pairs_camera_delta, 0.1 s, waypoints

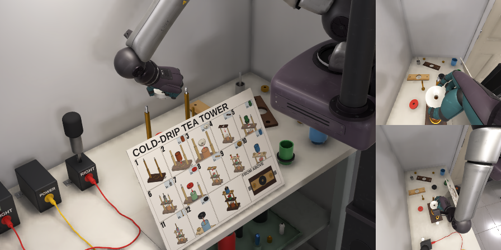R -65 -97 1651, -14 42 90, 95 -19 24, 35, tips 15 11 125, 15 77 125, 6 45 63, -10 43 56, -22 41 51. Base. Camera 1170, -5 -81 -59

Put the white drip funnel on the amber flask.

position x=+11 y=+91 z=+52 rotation rx=+3.1 ry=+7.3 rz=+4.8 grip=-16 thumb thumb_x=+1 thumb_y=+13 thumb_z=-1 index index_x=+1 index_y=-12 index_z=-1 middle middle_x=+0 middle_y=+0 middle_z=+0 ring ring_x=+0 ring_y=+0 ring_z=+0 little little_x=+1 little_y=-1 little_z=+1 | base forward=+0 left=+1 turn_left=+0.0
